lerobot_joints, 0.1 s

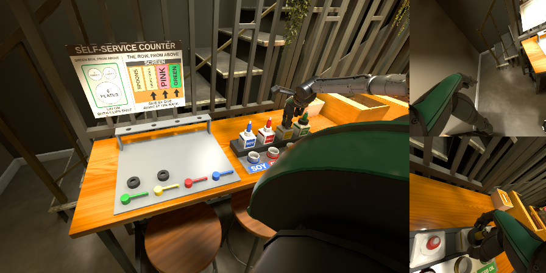R joints 43 107 -71 75 82 -39 47, 278 -790 118, -2 0 -100, 46 -89 0, 49, tips 15 14 125, 24 78 126, 6 78 126, -10 40 62, -22 40 56. L joints 23 118 24 99 117 -92 19, 325 375 537, 0 0 -100, -100 0 0, 96, tips 15 12 123, 21 -106 124, 4 -106 125, -13 -107 122, -28 -104 102. Torso joints 400. Base. Head -45 36. Camera 67 -62 524, 57 -57 -59, -71 -71 1
{"right_j1.pos": 42.7, "right_j2.pos": 107.2, "right_j3.pos": -70.6, "right_j4.pos": 74.9, "right_j5.pos": 82.1, "right_j6.pos": -38.8, "right_j7.pos": 46.5, "right_grip.pos": 51, "right_thumb_x.pos": 15.3, "right_thumb_y.pos": 14.0, "right_thumb_z.pos": 124.7, "right_index_x.pos": 24.0, "right_index_y.pos": 78.1, "right_index_z.pos": 125.6, "right_middle_x.pos": 5.9, "right_middle_y.pos": 77.7, "right_middle_z.pos": 125.7, "right_ring_x.pos": -9.9, "right_ring_y.pos": 40.4, "right_ring_z.pos": 61.6, "right_little_x.pos": -21.5, "right_little_y.pos": 39.8, "right_little_z.pos": 56.1, "left_j1.pos": 22.5, "left_j2.pos": 117.6, "left_j3.pos": 24.2, "left_j4.pos": 99.4, "left_j5.pos": 117.4, "left_j6.pos": -92.4, "left_j7.pos": 19.3, "left_grip.pos": 100, "left_thumb_x.pos": 15.0, "left_thumb_y.pos": 12.0, "left_thumb_z.pos": 123.1, "left_index_x.pos": 21.1, "left_index_y.pos": -105.7, "left_index_z.pos": 124.2, "left_middle_x.pos": 4.0, "left_middle_y.pos": -106.2, "left_middle_z.pos": 125.3, "left_ring_x.pos": -12.6, "left_ring_y.pos": -106.9, "left_ring_z.pos": 121.5, "left_little_x.pos": -28.2, "left_little_y.pos": -104.4, "left_little_z.pos": 102.2, "t1.pos": 399.9, "forward.pos": 0.0, "left.pos": 0.0, "turn_left.pos": 0.0, "pan.pos": -45.0, "tilt.pos": 35.9}

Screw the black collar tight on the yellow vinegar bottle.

{"right_j1.pos": 49.5, "right_j2.pos": 107.6, "right_j3.pos": -77.0, "right_j4.pos": 70.9, "right_j5.pos": 102.8, "right_j6.pos": -32.6, "right_j7.pos": 12.0, "right_grip.pos": 49, "right_thumb_x.pos": 15.4, "right_thumb_y.pos": 15.6, "right_thumb_z.pos": 124.8, "right_index_x.pos": 24.0, "right_index_y.pos": 78.2, "right_index_z.pos": 125.5, "right_middle_x.pos": 5.9, "right_middle_y.pos": 77.8, "right_middle_z.pos": 125.7, "right_ring_x.pos": -9.9, "right_ring_y.pos": 40.4, "right_ring_z.pos": 63.6, "right_little_x.pos": -21.1, "right_little_y.pos": 39.6, "right_little_z.pos": 57.2, "left_j1.pos": 22.6, "left_j2.pos": 117.5, "left_j3.pos": 24.2, "left_j4.pos": 99.5, "left_j5.pos": 117.4, "left_j6.pos": -92.4, "left_j7.pos": 19.4, "left_grip.pos": 100, "left_thumb_x.pos": 15.0, "left_thumb_y.pos": 12.0, "left_thumb_z.pos": 123.1, "left_index_x.pos": 21.1, "left_index_y.pos": -105.7, "left_index_z.pos": 124.2, "left_middle_x.pos": 4.0, "left_middle_y.pos": -106.2, "left_middle_z.pos": 125.3, "left_ring_x.pos": -12.6, "left_ring_y.pos": -106.9, "left_ring_z.pos": 121.5, "left_little_x.pos": -28.2, "left_little_y.pos": -104.4, "left_little_z.pos": 102.2, "t1.pos": 399.9, "forward.pos": 0.0, "left.pos": 0.1, "turn_left.pos": 0.0, "pan.pos": -45.0, "tilt.pos": 35.9}
